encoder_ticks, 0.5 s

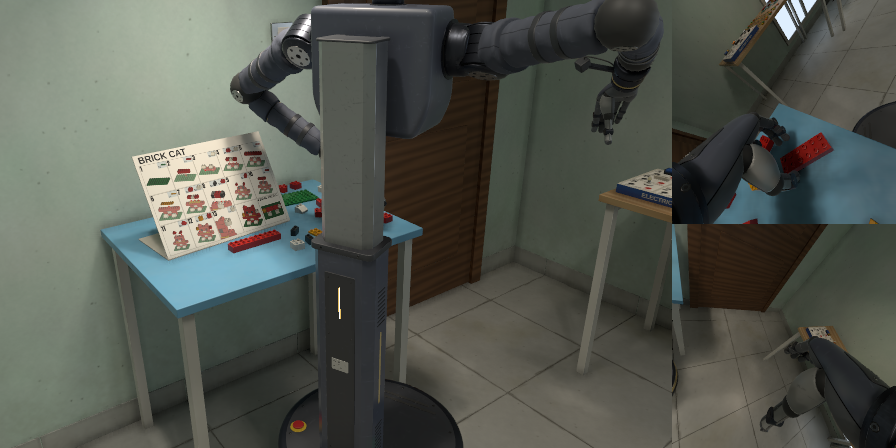R joints 66 128 -79 131 111 -40 -26, 290 -451 373, 0 0 -100, 94 34 0, 96, tips 15 -12 123, 21 106 124, 4 106 125, -13 107 122, -28 104 102. L joints 34 61 -101 119 -5 -30 53, 276 161 52, 0 0 -100, -61 79 0, 49, tips 15 -15 124, 24 -78 125, 6 -79 126, -10 -40 66, -21 -39 59. Torso joints 830. Base. Camera -1205 -596 722, 80 46 -39, 50 -87 -1
2803,3509,1144,3536,3316,1595,1754,96,15,-12,123,21,106,124,4,106,125,-13,107,122,-28,104,102,2440,2739,899,3403,1991,1709,2651,49,15,-15,124,24,-78,125,6,-79,126,-10,-40,66,-21,-39,59,830,0,0,2048

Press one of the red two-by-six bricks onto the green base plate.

2803,3509,1144,3536,3316,1595,1754,96,15,-12,123,21,106,124,4,106,125,-13,107,122,-28,104,102,2411,2714,915,3356,1965,1727,2664,38,15,-21,124,24,-72,125,6,-72,125,-10,-40,67,-20,-39,59,830,0,0,2048
